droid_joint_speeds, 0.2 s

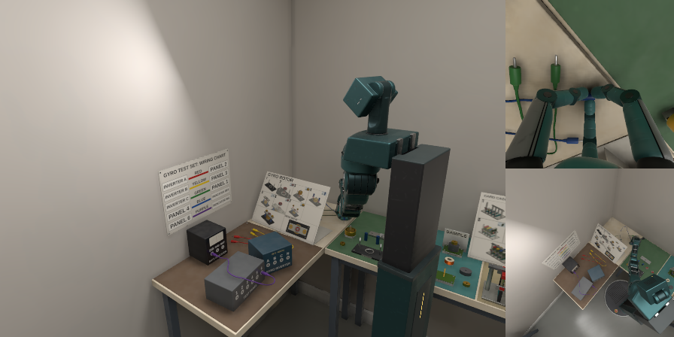R joints 54 43 56 -7 -59 -170, 422 -481 12, 0 0 -100, -46 89 0, 9, tips 0 -12 148, 10 6 148, -13 8 150. Torso joints 632. Base. Camera -456 961 867, 72 -62 -31, -67 -74 -4

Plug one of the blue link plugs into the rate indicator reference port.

[0.00, 0.01, 0.17, 0.01, -0.17, -0.02, 1.00, 0.000, -0.013, 0.013, 0.015, 0.009, 0.016, -0.023, 0.011, 0.017, 0.000, 0.000, 0.000, 0.00]
